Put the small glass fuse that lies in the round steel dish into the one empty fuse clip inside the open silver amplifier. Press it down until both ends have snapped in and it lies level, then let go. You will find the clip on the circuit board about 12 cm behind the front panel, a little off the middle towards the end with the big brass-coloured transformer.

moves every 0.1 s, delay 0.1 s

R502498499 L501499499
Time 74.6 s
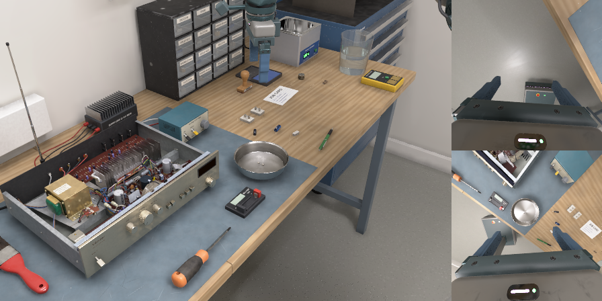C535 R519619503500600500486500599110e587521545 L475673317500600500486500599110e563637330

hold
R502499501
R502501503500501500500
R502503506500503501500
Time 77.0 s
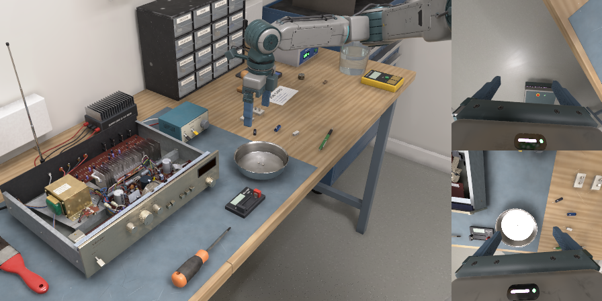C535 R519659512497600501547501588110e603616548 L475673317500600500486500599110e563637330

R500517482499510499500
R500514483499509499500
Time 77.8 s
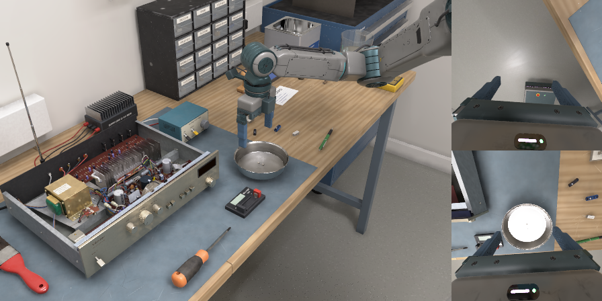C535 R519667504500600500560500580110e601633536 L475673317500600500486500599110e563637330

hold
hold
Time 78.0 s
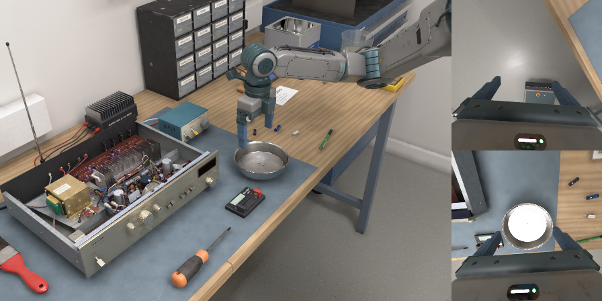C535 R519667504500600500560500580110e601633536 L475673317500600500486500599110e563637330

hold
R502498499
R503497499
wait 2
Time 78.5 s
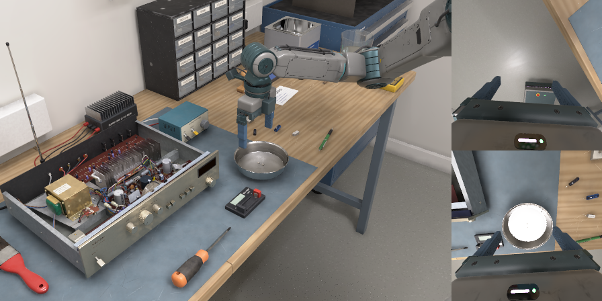C535 R519667504500600500560500580110e601632536 L475673317500600500486500599110e563637330

hold
R501503499500500500460
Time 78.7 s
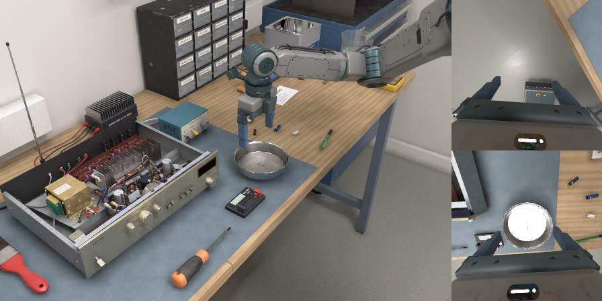C535 R519667504500600500560500580110e601632536 L475673317500600500486500599110e563637330

R501508499500500500460
R502517499500500500460
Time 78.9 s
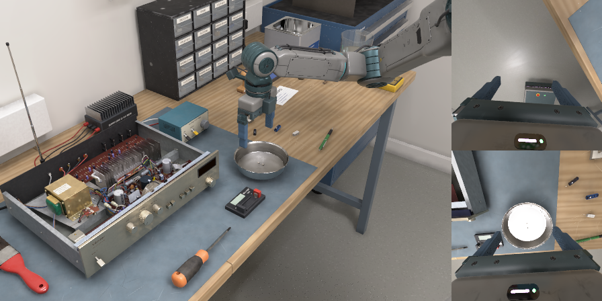C535 R519668504500600500560500580110e602633536 L475673317500600500486500599110e563637330

R502525499
R502529499
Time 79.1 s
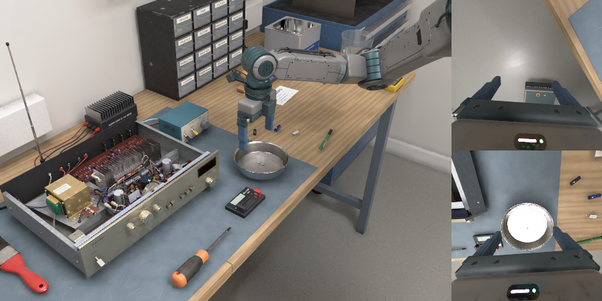C535 R519671504501600500560500580107e603635534 L475673317500600500486500599110e563637330

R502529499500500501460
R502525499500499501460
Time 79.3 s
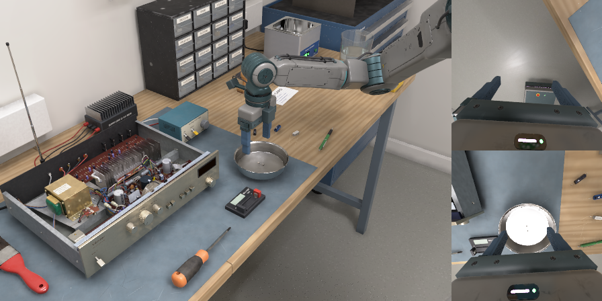C535 R520677504501600500560500580063e604638532 L475673317500600500486500599110e563637330

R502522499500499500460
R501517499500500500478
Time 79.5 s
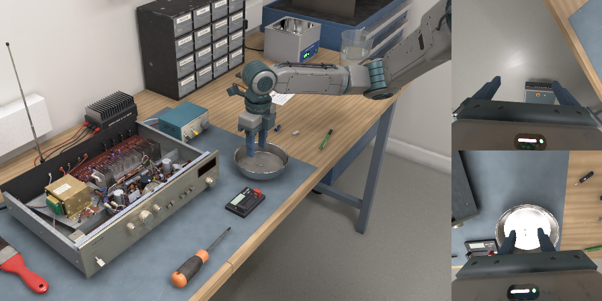C535 R520681504500600500560500580024e606640530 L475673317500600500486500599110e563637330

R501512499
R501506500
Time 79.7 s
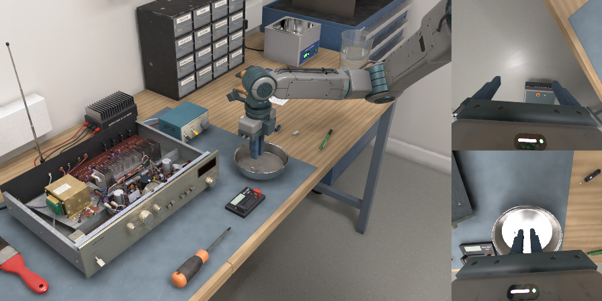C535 R520684503500600500560500580013e606642529 L475673317500600500486500599110e563637330

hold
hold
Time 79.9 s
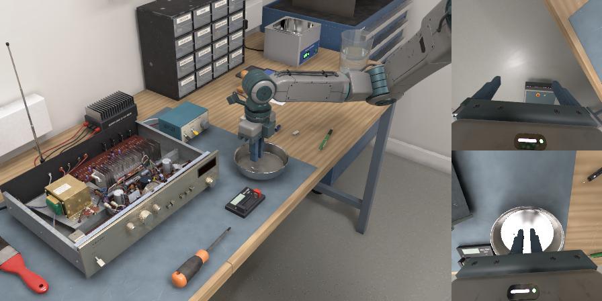C535 R520686504500600500560500580013e606642528 L475673317500600500486500599110e563637330

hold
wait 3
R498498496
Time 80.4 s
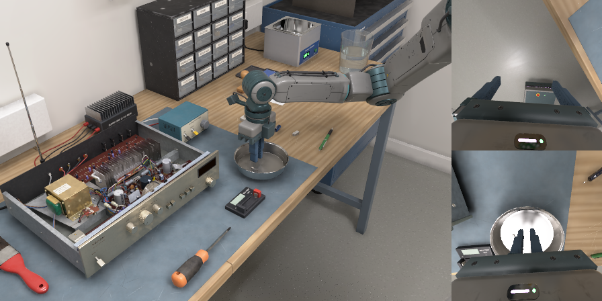C535 R520686504500600500560500580013e606642528 L475673317500600500486500599110e563637330

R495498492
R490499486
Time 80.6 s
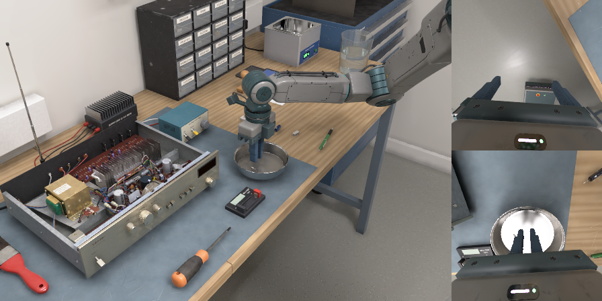C535 R519686503500600500560500580013e605643527 L475673317500600500486500599110e563637330

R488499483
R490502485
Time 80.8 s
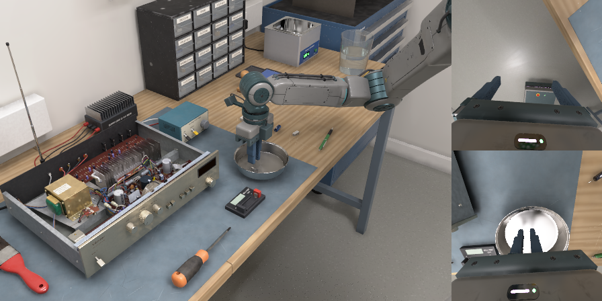C535 R517686500500600500560500580013e603646523 L475673317500600500486500599110e563637330

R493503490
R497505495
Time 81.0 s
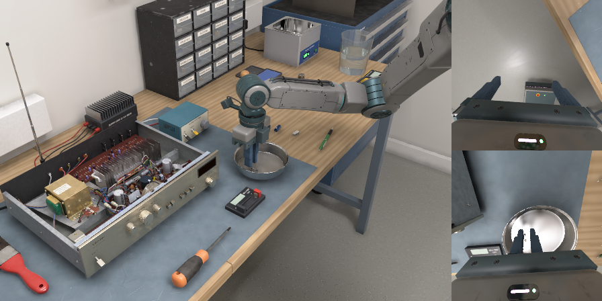C535 R515687498500600500560500580013e602648520 L475673317500600500486500599110e563637330

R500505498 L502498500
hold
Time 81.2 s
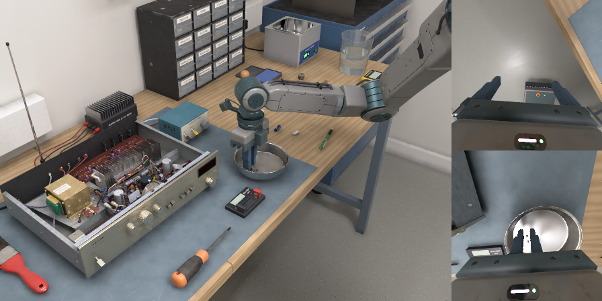C535 R515688497500600500560500580013e602649519 L475673317500600500486500599110e563637330

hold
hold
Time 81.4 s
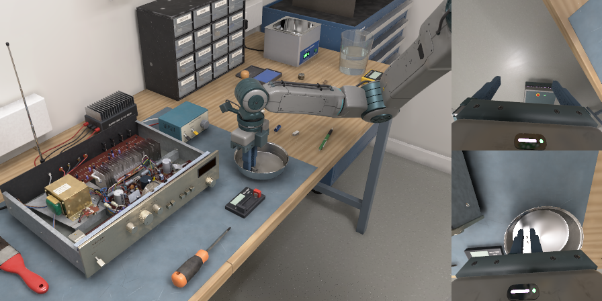C535 R515688498500600500560500580013e602649518 L475673317500600500486500599110e563637330

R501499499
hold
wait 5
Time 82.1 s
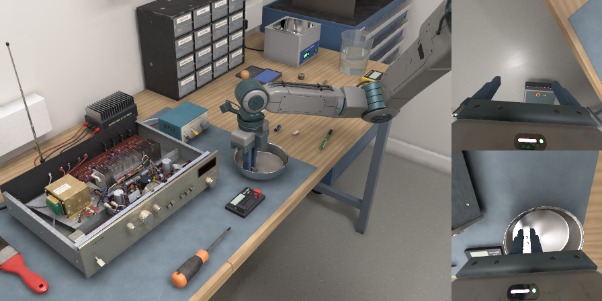C535 R515688498500600500560500580013e602649518 L475673317500600500486500599110e563637330

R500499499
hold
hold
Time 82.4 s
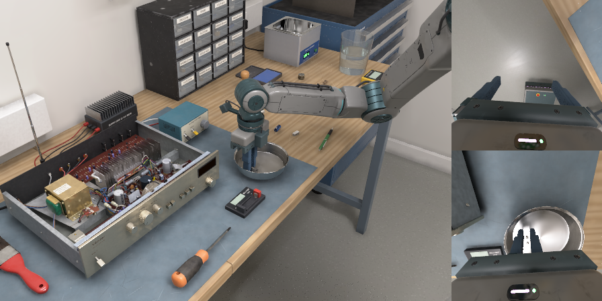C535 R515688497500600500560500580013e602649518 L475673317500600500486500599110e563637330

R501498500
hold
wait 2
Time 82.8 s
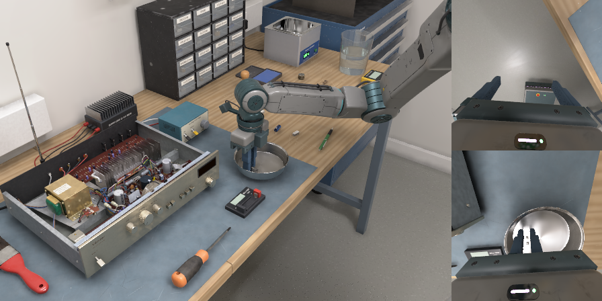C535 R515688498500600500560500580013e602649518 L475673317500600500486500599110e563637330

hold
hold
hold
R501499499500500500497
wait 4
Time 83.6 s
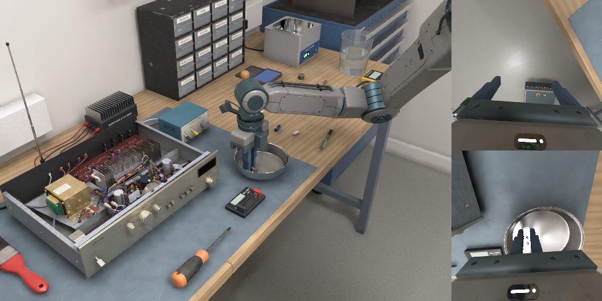C535 R515688498500600500560500580009e602649518 L475673317500600500486500599110e563637330

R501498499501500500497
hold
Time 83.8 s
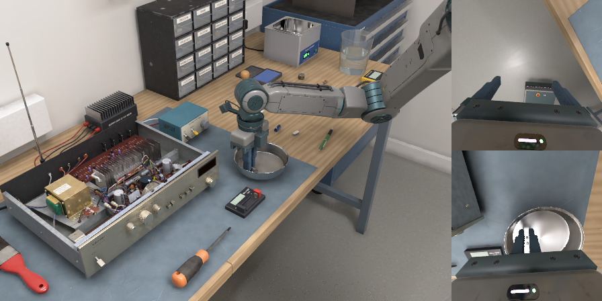C535 R515688498500600500560500580005e602649518 L475673317500600500486500599110e563637330

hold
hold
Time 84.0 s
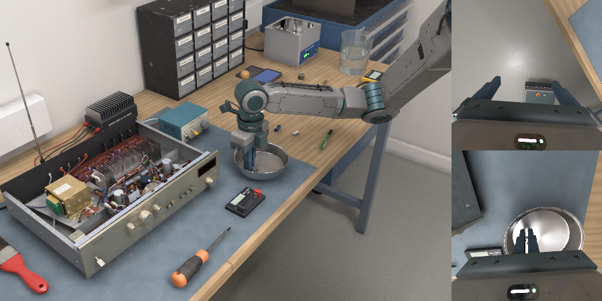C535 R515688497500600500560500580005e601649518 L475673317500600500486500599110e563637330

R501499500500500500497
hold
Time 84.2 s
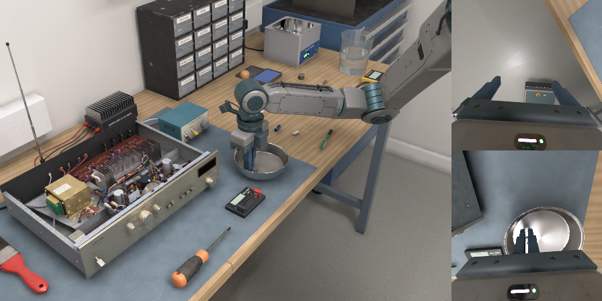C535 R515688497500600500560500580004e601649518 L475673317500600500486500599110e563637330

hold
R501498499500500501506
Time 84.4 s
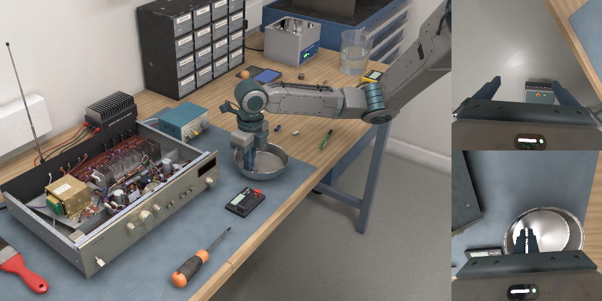C535 R515688498500600500560500580004e601649518 L475673317500600500486500599110e563637330

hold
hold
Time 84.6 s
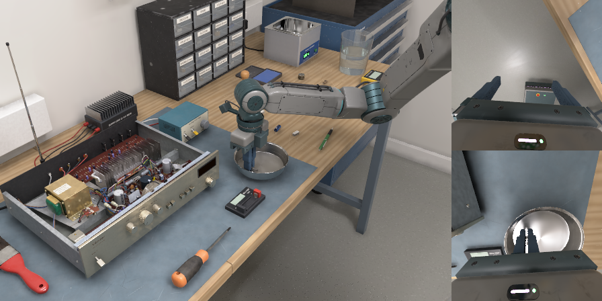C535 R515688498500600500560500580004e602649518 L475673317500600500486500599110e563637330

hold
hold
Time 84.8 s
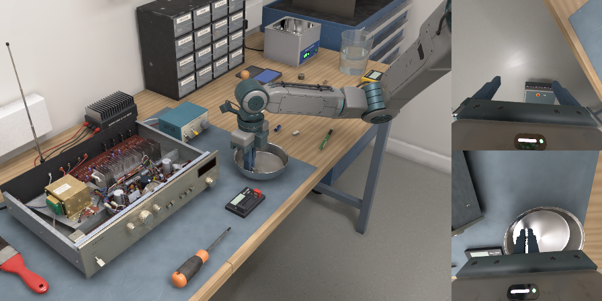C535 R515688497500600500560500580004e602649518 L475673317500600500486500599110e563637330

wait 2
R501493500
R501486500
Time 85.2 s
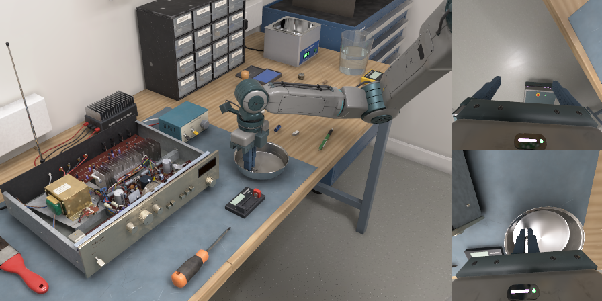C535 R515688497500600500560500580005e602649518 L475673317500600500486500599110e563637330

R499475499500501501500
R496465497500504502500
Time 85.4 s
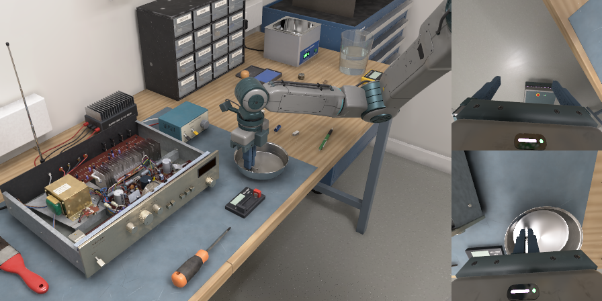C535 R515686498500600500560500580005e601648520 L475673317500600500486500599110e563637330

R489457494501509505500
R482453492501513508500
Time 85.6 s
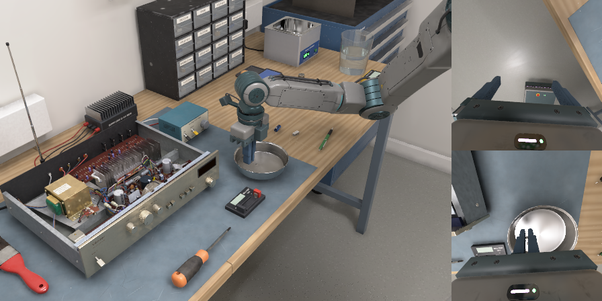C535 R514680497498600500562501578005e599646521 L475673318500600500486500599110e563637330

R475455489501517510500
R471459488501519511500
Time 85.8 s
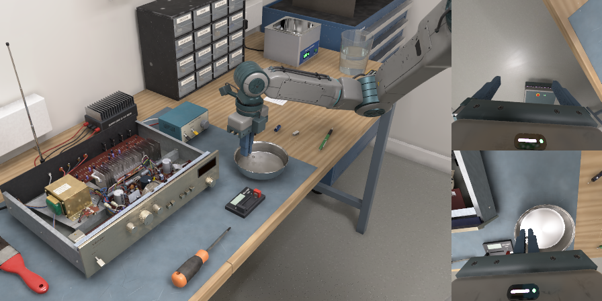C535 R510672496493600501568504573005e595645521 L475673318500600500486500599110e563637330

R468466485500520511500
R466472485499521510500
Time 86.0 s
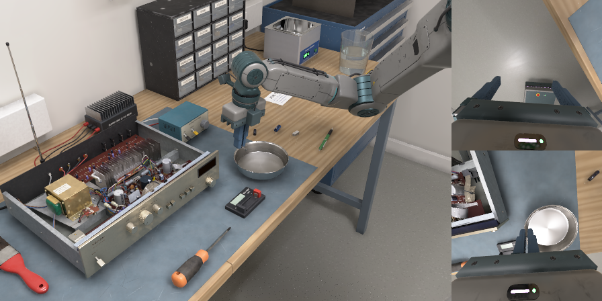C535 R505666494487599503576508564005e590646518 L475673317500600500486500599110e563637330

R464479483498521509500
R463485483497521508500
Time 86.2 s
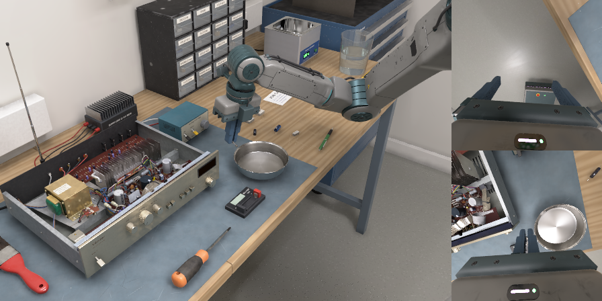C535 R499661491482598504583513554005e585648512 L475673317500600500486500599110e563637330

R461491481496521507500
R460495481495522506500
